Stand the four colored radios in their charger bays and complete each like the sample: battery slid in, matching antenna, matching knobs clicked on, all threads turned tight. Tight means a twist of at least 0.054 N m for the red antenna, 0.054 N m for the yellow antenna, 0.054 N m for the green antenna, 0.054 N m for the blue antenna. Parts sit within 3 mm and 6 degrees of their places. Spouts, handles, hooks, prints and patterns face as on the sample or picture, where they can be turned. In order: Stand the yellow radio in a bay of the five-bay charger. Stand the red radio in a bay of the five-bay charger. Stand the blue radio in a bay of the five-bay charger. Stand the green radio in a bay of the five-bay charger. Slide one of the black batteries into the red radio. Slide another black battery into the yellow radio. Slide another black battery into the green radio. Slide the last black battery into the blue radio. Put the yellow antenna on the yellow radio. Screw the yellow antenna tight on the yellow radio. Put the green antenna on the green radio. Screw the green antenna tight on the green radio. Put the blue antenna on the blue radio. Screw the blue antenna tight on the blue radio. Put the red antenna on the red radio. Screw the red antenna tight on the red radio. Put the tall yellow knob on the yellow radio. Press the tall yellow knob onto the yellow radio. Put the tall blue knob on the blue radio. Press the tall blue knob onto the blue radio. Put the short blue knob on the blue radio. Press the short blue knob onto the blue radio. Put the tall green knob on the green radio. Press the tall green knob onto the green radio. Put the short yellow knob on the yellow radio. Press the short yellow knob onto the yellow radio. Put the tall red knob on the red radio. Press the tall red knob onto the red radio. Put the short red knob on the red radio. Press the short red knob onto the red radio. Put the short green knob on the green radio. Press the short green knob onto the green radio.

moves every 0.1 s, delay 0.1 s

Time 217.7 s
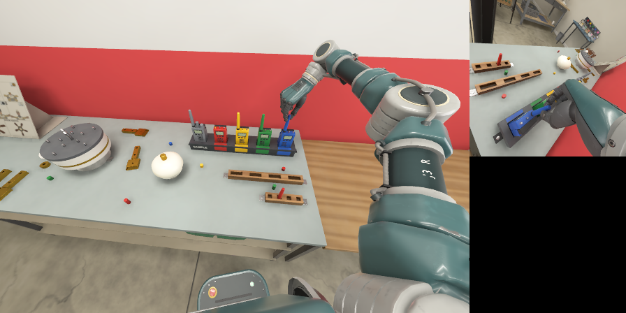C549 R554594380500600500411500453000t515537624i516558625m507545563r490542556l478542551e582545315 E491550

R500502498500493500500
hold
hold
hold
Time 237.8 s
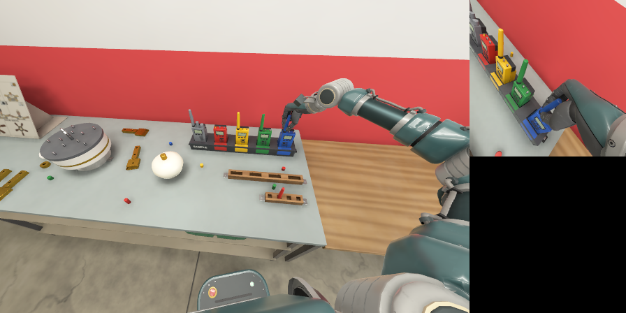C549 R554605380486599495471500596001t515534624i517557626m507544566r490541558l479540553e612554289 E491550

R500500498500543500500m500501498r500501498
R499500497500546499500
R499500497500549499500r499501499l500501499e482498525
R498500498501550500500
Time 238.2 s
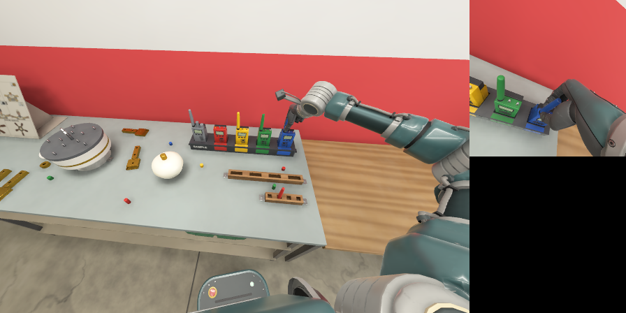C549 R555605380486599505532500595001t515534624i517557626m507545563r490542556l478541552e610554292 E491550

R498500498501551500500
R498500498500552500500e464502535
R498500498499552499500
R498500498500549499500t504515495i501485494r500501500
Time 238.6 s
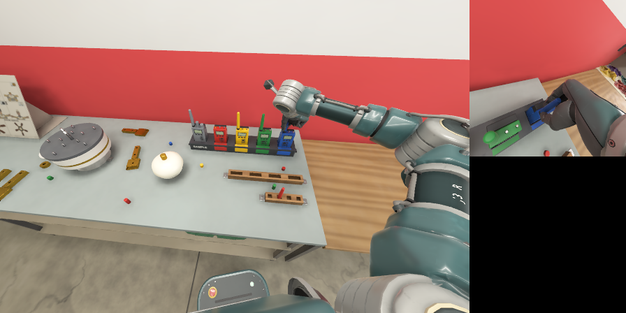C549 R555606380492599514587500549001t515534624i517557626m507545563r490542556l478542551e598554304 E491550

R497500498500542500500e466497524
R498500498500531500500
R498500498500516500500
R499500498
